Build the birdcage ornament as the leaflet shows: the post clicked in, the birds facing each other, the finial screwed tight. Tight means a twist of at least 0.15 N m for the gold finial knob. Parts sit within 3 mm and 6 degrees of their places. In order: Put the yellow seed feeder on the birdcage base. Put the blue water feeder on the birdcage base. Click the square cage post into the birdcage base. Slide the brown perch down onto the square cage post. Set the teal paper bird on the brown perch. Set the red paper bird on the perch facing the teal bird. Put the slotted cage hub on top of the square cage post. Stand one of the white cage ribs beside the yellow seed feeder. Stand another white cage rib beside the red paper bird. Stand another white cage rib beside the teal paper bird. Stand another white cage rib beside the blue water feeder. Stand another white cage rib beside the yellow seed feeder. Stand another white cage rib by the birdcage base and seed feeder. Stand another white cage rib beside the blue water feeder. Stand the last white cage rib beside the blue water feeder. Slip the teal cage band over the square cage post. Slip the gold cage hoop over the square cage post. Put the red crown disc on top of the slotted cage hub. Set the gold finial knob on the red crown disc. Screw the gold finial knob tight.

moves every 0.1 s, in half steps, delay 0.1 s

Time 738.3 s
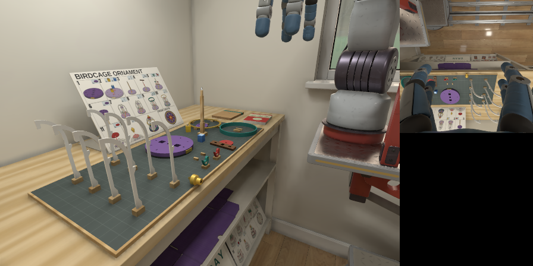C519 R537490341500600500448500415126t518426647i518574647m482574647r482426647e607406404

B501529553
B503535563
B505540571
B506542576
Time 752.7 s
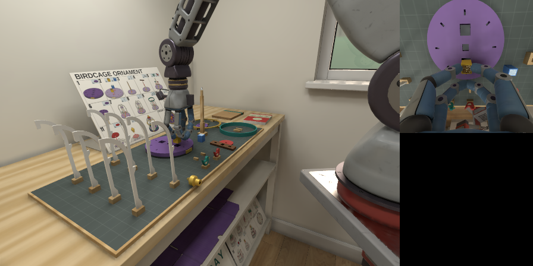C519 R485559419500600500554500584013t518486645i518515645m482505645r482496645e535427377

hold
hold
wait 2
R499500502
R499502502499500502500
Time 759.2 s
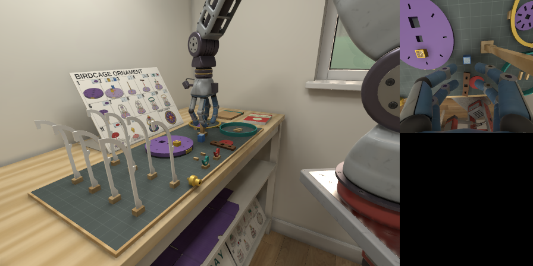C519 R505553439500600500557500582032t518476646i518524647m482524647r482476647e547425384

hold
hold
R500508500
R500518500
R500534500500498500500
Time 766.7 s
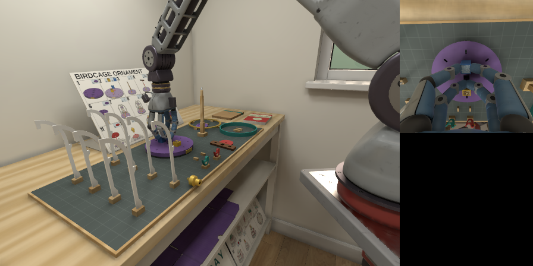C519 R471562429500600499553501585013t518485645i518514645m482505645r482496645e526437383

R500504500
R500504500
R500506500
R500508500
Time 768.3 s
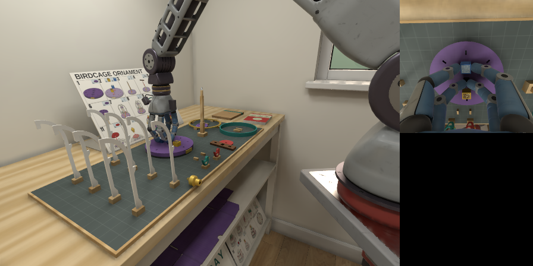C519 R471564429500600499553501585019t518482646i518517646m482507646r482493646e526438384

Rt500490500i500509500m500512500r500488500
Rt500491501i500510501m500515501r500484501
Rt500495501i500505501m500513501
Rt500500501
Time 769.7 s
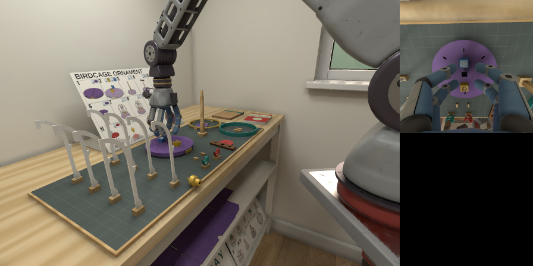C519 R473556430500600499553501585032t518476647i518524646m482523647r482477647e528436383

R551396537t500507498i500491497m500490497r500510497
R556392541t500501500i500500501m500499500r500501500
R558392543t500503499i500496499m500495499r500505499
R562402544500502500500t500498501i500503502m500504502r500496502
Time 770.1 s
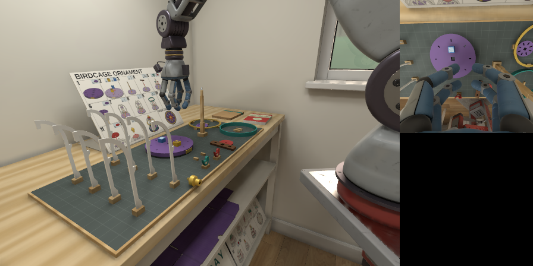C519 R483535438500600499553501585023t518480646i518520646m482518645r482482645e540426379

R569414549m500503501
R577438556i500502501
R582462559501500498500
R572490552
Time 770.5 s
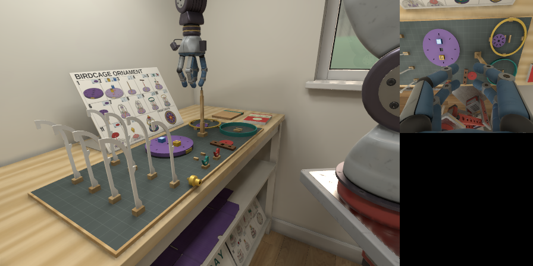C519 R498519448499600499554501584026t518479646i518521647m482521646r482479647e550421378

R553508540
R527518521
R507516504
hold
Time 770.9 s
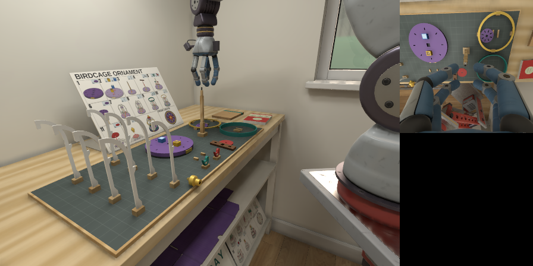C519 R507520455500600499554501584026t518479646i518521647m482521647r482479647e555421382

R498504499
hold
hold
R500510500502502501500
R500520500
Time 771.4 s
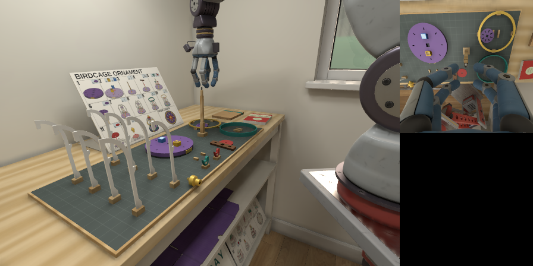C519 R507522455500600500554500584026t518479646i518521647m482521647r482479647e554421382

R499538497
R499550497501502498500
R500560500
R500558500
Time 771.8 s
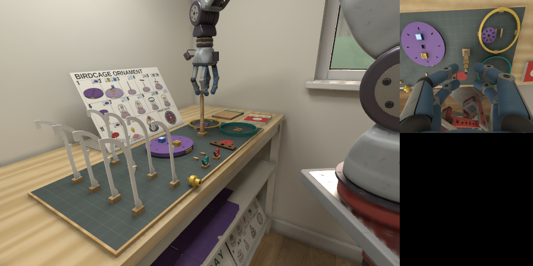C519 R507530455501600500555499583026t518479646i518521647m482521647r482479647e553422384

R500554500
R500542500
R500528500
R500516500
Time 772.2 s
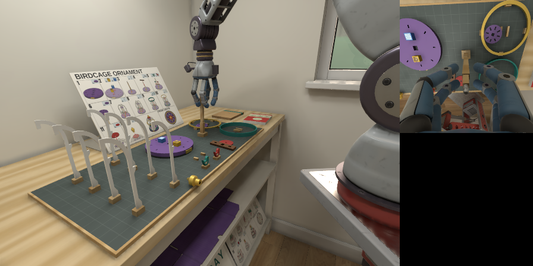C519 R507540455501600500555499583026t518479646i518521647m482521647r482479647e551426387

R500506500
R500502500
hold
Rt500503500i500496500m500497500r500504500
Rt500504500i500495500m500495500r500505500
Rt500504500i500495500r500506500
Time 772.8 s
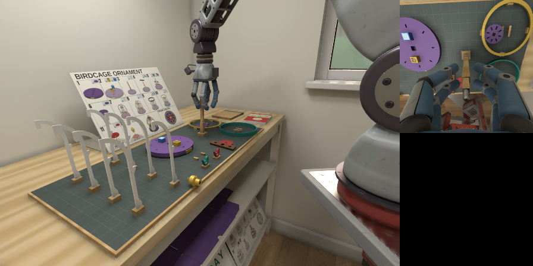C519 R507541455501600500555499583025t518479646i518520647m482521647r482479647e550426388

Rt500504500i500495500m500495500r500506500
Rt500504500i500495500m500495500r500506500
Rt500504500i500495500m500495500r500506500
Rt500504500i500495500m500495500r500506500
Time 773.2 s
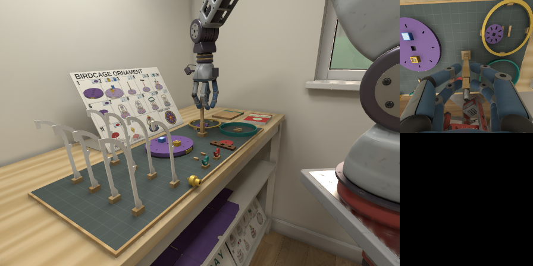C519 R507541455501600500555499583013t518485646i518514647m482515647r482487647e550426388

Rt500504500i500495500m500495500r500506500
Rt500499500i500499500m500495500r500506500
Rt500499500m500495500
Ri500500499m500495500
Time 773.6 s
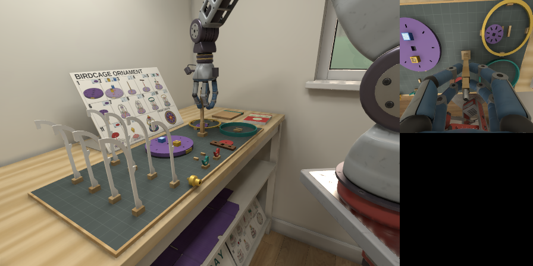C519 R507541455501600500555499583008t518487647i518512648m482509647r482493647e550426388

Rt500514494i500481491m500484491r500517490
Rt500526487i500465479m500469479r500533477
Rt500533480i500456467m500459466r500542464
Rt500531480m500460468r500541466
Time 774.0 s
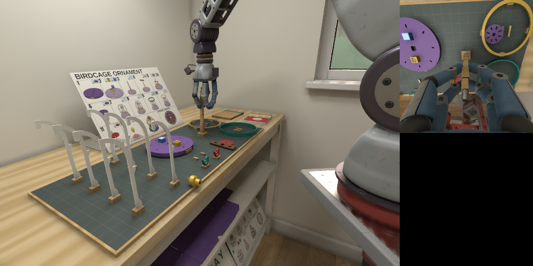C519 R507541455501600500555499583005t518489646i518510646m482506646r482496646e550426388

Rm500461469r500540467
Rt500530481
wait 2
R500496500
R500488500
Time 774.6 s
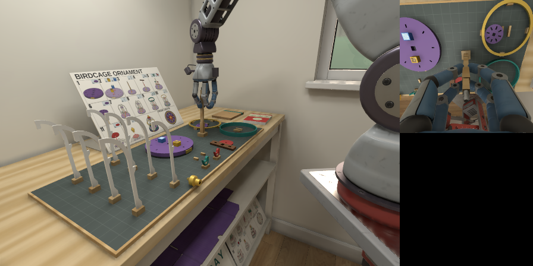C519 R507541455501600500555499583004t518490646i518510646m482505645r482496645e550426388

R497474497
R492462491
R481450479
R468446467
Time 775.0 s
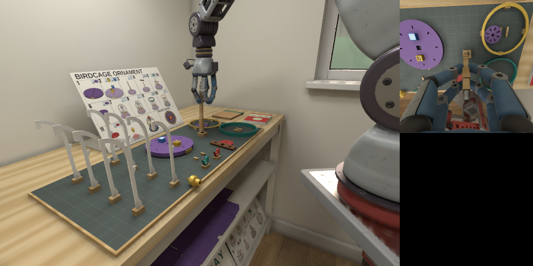C519 R506535454501600500555499583004t518490646i518510646m482505645r482496645e551425386

R453450450
R440464437
R429482425500498500500
R425498420
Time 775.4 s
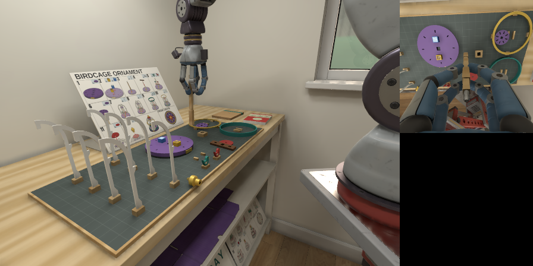C519 R495526443501600501555499583004t518490646i518510646m482505645r482496645e550421378

R428516423
R437530434499500502500
R452542452
R469542465
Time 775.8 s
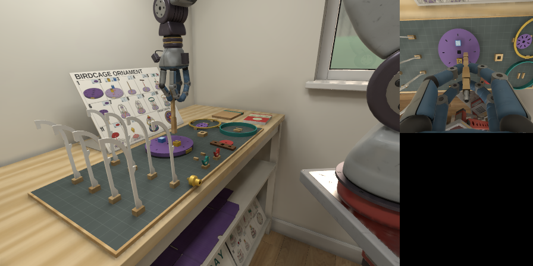C519 R481530428500600501555499584004t518490646i518510646m482505645r482496645e544421372

R483532482
R494518494
R498508499
hold
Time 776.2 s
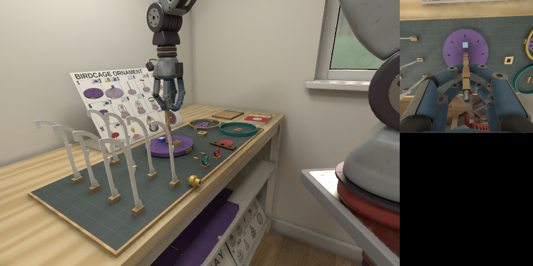C519 R478536424500600501555499584004t518490646i518510646m482505645r482496645e540422372

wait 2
R501500498500498500500
R503500499501496498500
hold
R500504500501498498500
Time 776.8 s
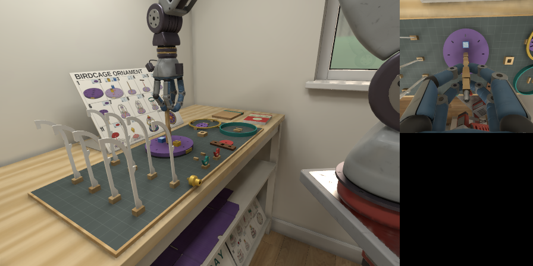C519 R478536424500600501553499584004t518490646i518510646m482505645r482496645e540423372

R500506500
R500508500
R500508500
R500510500
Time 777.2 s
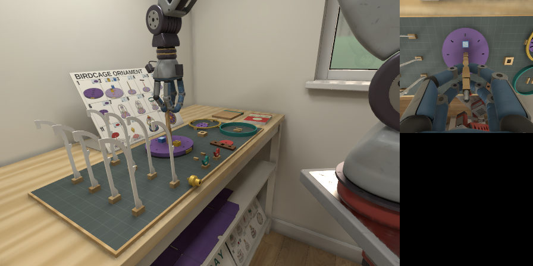C519 R478537424501600501553498585004t518490646i518510646m482505645r482496645e539423372

R500510500
R500510500
R500508500
R500504500
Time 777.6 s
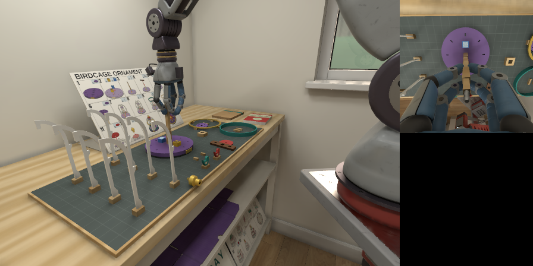C519 R478539424501600501553498585004t518490646i518510646m482505645r482496645e538424373

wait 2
R500502500
R500506500
R500510500
R500514500
R501518498
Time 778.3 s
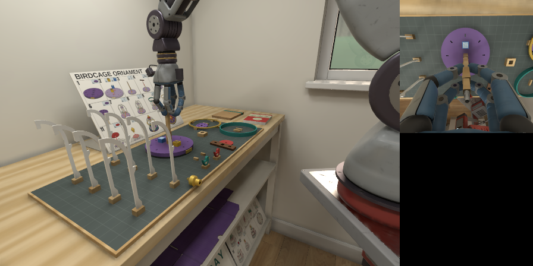C519 R478540424501600501553498585004t518490645i518510646m482505645r482496645e538424373

R503520499
R503520499
hold
hold
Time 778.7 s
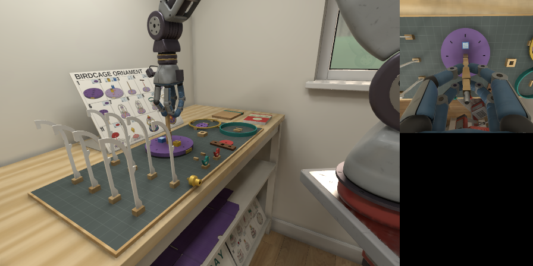C519 R478541424500600502553498585004t518490645i518510646m482505645r482496645e538424373

hold
R501510498
R501504498
R500498500
R502494501
hold
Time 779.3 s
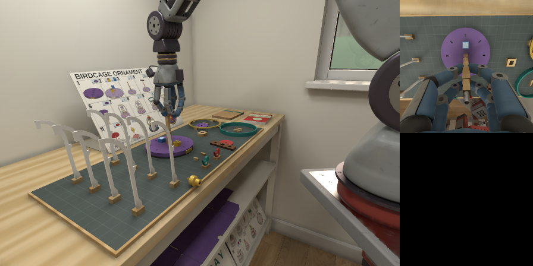C519 R478540424501600501553498585004t518490645i518510646m482505645r482496645e538424373

hold
R500496500
hold
Rt500526485i500462475m500466476r500535474
Rt500517492i500472485m500476486r500525485
Rt500493504i500500502m500504503r500496502
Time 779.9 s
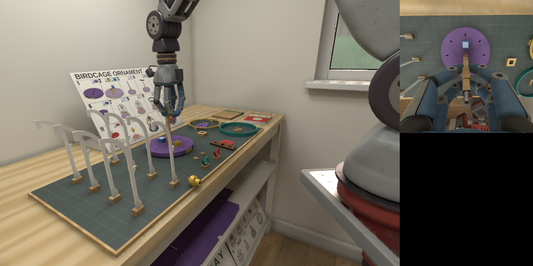C519 R478540424501600501553498585004t519490646i518510646m482506645r482496646e538424373

Rt500459507i500540507m500539508r500454508
Rt500442501i500554503m500563502r500440503
Rt500454499m500552500r500444499
Rt500474495i500535493m500537494r500465494
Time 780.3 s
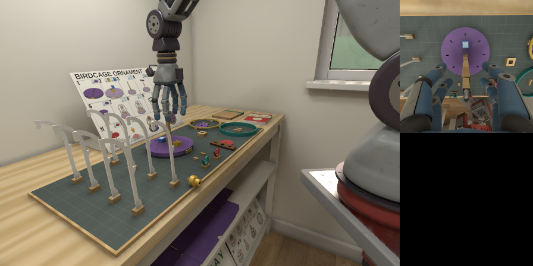C519 R478540424501600501553498585088t519444652i518548653m482548653r482452653e538424373

Rt500489497m500518495r500481495
Rt500492497m500510497
hold
R503498497r500499499
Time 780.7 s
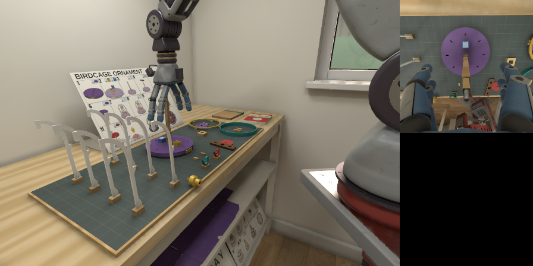C519 R478540424501600501553498585126t519426647i518573647m482573647r482427647e538424373

R511494493
R523492486500496500500t500505500i500498500m500497500r500503500
R537490482500486500500t500505501i500496501m500495501r500504501
R548494480500468500500t500513504i500482505m500482505r500518505
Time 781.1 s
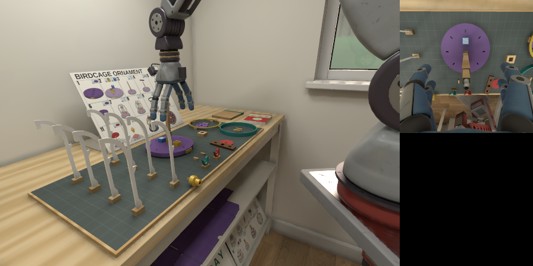C519 R481539422501600501551498586126t519428647i518572647m482572647r482428647e540422372

R555502484500446500500t500501499i500499499m500500499r500501499
R555514490500424500500t500502499i500499498m500500498r500501498
R554522496500408500500t500502498i500501497m500501497r500499497
R553530498498400499500t500508499i500494498m500494498r500506498
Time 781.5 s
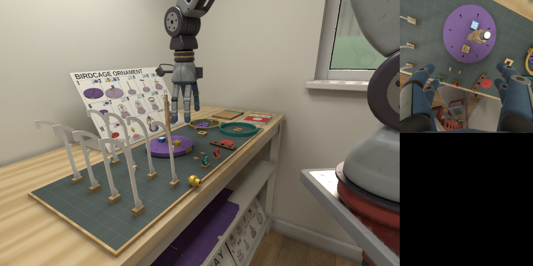C519 R492540419500600502510498599117t519433647i518566647m482566648r482434647e547418368

R554530500498396499500t500510499i500491499m500491499r500509499
R552530500500396500500t500510500i500490500m500490500r500510500
R552528500500396500500t500508500i500490500m500490500r500510500
R552530500500396500500t500506500i500489500m500489500r500511500
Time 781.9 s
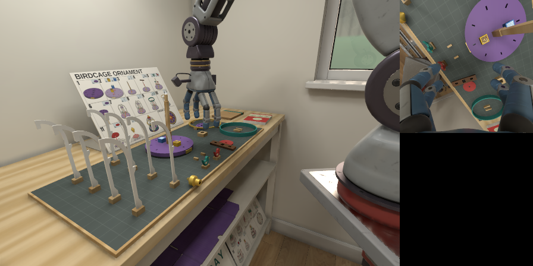C519 R503546419499600501441499581095t519445647i518556646m482556647r482444646e551417370

R552530502500396500500t500505500i500488498m500488498r500512498
R552530500501396498500t500506500i500488493m500488494r500512493
R552530500499396497500t500507500i500488489m500489489r500512489
R552528500499396497500t500508497i500489487m500489487r500511487
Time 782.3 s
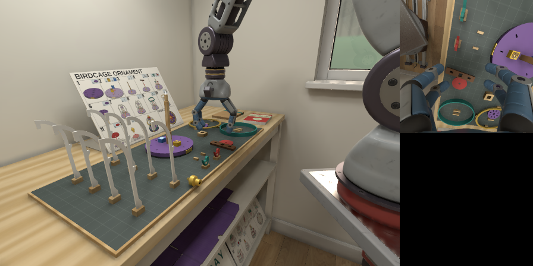C519 R514552419499600501402499519072t519452647i518540642m482541643r482460642e554416372

R551528499501396498500t500508493i500490490m500490489r500510490
R551528499501400498500t500508490i500490495m500490494r500510495
R546526500500408500500t500509488i500491498m500491498r500509498
R537522501500424500500t500509491i500497500m500497500r500503500
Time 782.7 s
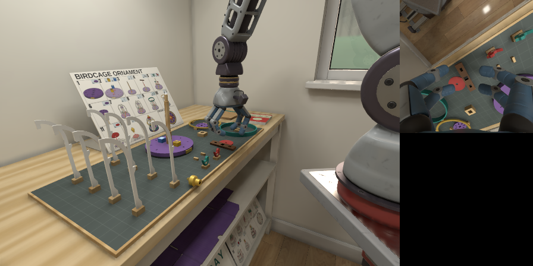C519 R525558420500600500414500450049t519463638i518528631m482528631r482472631e556417375

R525514500500448500500t500509494i500497500m500496500r500503500
R515508500501470498500t500507498
R507504498501486498500t500506499
R503502499t500497502i500494498m500494498r500506498
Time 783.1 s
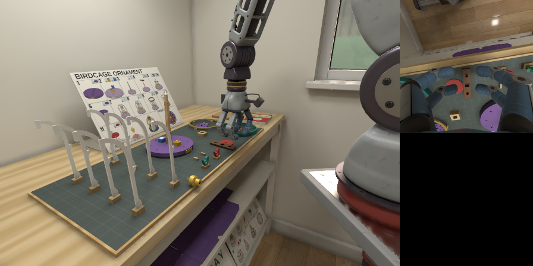C519 R530561420500600500435500424034t519473631i518524631m482523631r482476631e557418377

Rt500503500i500499500m500499500r500501500
Rm500501500
R500504500
R500510500
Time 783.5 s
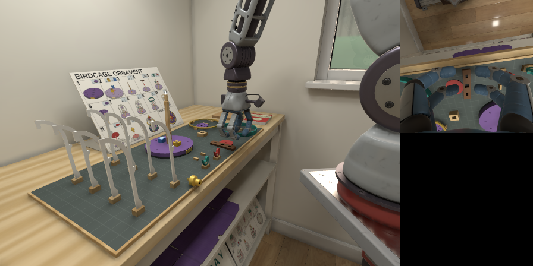C519 R530561419500600500436500423029t519476631i518522631m482522630r482478631e557418377

R500524500i500501500r500499500
R499538502501502503500
R499546502
R500542500
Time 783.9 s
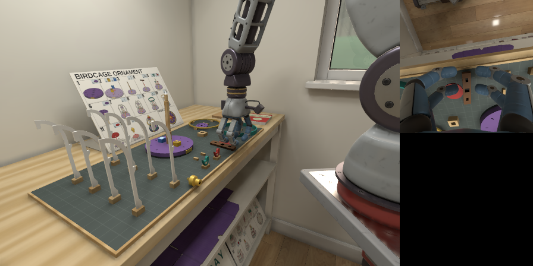C519 R530567420500600500435500424029t519477631i518523631m482523630r482477631e555420380

R500534500
R500520500
R500510500
hold
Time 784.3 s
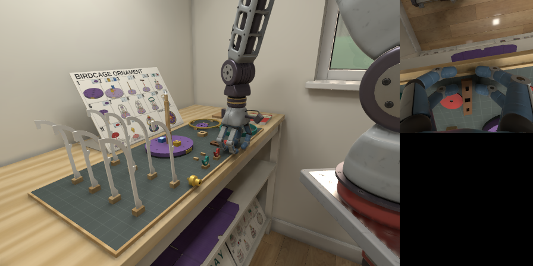C519 R530573420499600501435500424030t519477631i518523631m482523630r482477631e552424385

hold
R500500500t500501500i500498500m500499500r500502500
Rt500505500i500495500m500495500r500505500
Ri500495500r500505500
Rt500504500i500495500m500495500r500505500
Rt500503500i500495500m500495500r500505500
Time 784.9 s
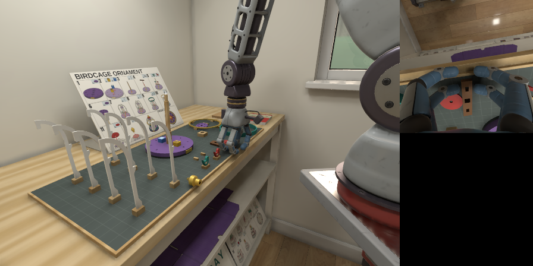C519 R530573420499600501435500424022t519481631i518519631m482520630r482481631e552424386

Ri500496500m500496500r500504500
Rt500503500m500499500r500501500
Rt500499499i500499499m500499499r500502498
Rt500500498i500496497m500495497r500505497
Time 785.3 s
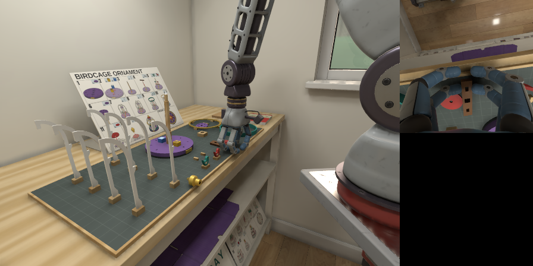C519 R530573420499600501435500424014t519484631i518515631m482517631r482484631e552424386

Rt500502498i500493496m500492496r500509496
Rt500503498i500493497m500491496r500509496
hold
Ri500498499m500492497
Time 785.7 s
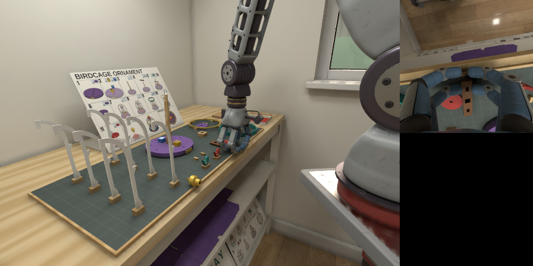C519 R530573420499600501435500424007t519486629i518509627m482516630r482485630e552424386

hold
Rr500507497
hold
Rt500499503i500507504m500498501r500500502
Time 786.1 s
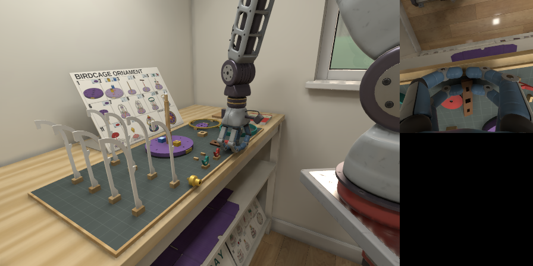C519 R530573420499600501435500424004t519487628i518507626m482516630r482486629e552424385

hold
hold
Rm500497501
hold
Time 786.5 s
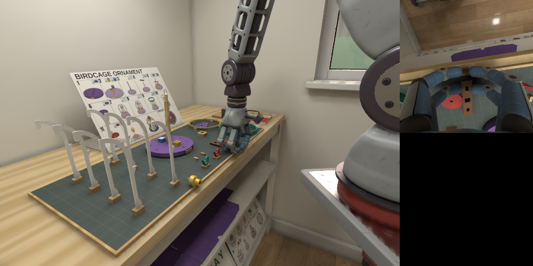C519 R530573420499600501435500424011t519486631i518513630m482515630r482484632e552424385

Rr500503499
hold
R500500500r500504498
R500496500
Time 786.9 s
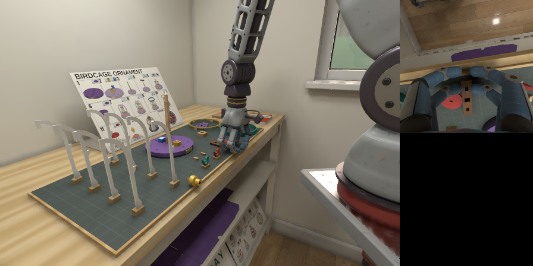C519 R530573420499600501435500424012t519486631i518514630m482515631r482484632e552424385

R498480499499504497500m500497500
R496456501498510499500r500504498
R490430499500520500500
R485406500500534500500m500496498r500504498
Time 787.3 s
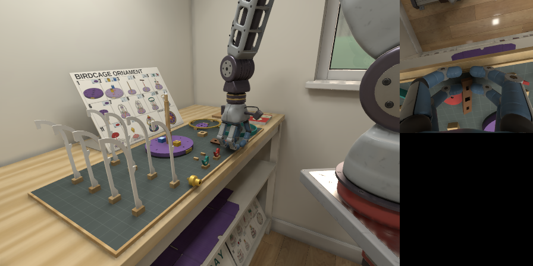C519 R529568420500600500433500426012t519486631i518514630m482515632r482485631e554421382

R480388498498544499500m500496497
R478378497498548499500
R475376499498550499500m500495497
R473378500498552499500m500495497
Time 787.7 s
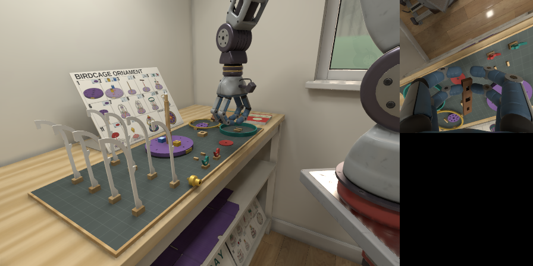C519 R526546419500600500415500448012t519486631i518514630m482515632r482486630e562412367

R463390499498552499500m500495496
R447412496498552499500m500494496
R424440495498552499500m500494496r500503499
R399468495498552499500m500494496
